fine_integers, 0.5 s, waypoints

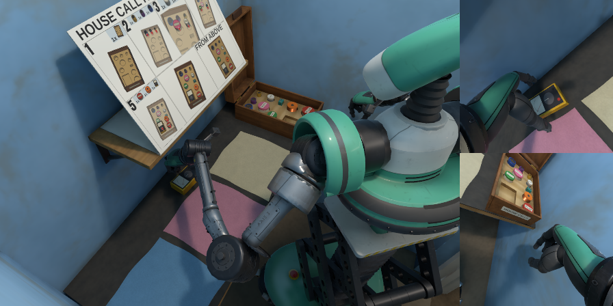R 385 -149 120, 5 -13 -99, 94 35 0, 11, tips 15 28 125, 15 66 126, 6 43 74, -10 40 66, -21 39 60. L 341 519 67, -2 -2 -100, -77 -64 3, 96, tips 15 12 123, 24 -106 124, 6 -104 125, -10 -40 66, -22 -39 60. Base. Camera -332 497 912, 64 -14 -76, -24 -97 -3
38480,-14910,11980,17281,24804,-1261,1106,1481,2839,12469,1540,6557,12593,636,4332,7409,-958,3991,6603,-2088,3876,6004,34050,51882,6732,28215,-13245,-238,9600,1502,1172,12293,2387,-10579,12409,636,-10415,12495,-994,-4017,6626,-2154,-3886,5973,0,0,0

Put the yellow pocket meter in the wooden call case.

38489,-14914,11979,17281,24804,-1260,1128,1468,2849,12470,1527,6454,12592,641,4352,7358,-962,3999,6532,-2064,3867,6005,34121,51894,5511,28214,-13248,-236,7417,1503,-256,12401,2390,-9020,12531,637,-9216,12509,-1002,-4002,6566,-2114,-3934,5941,-3,1,-4
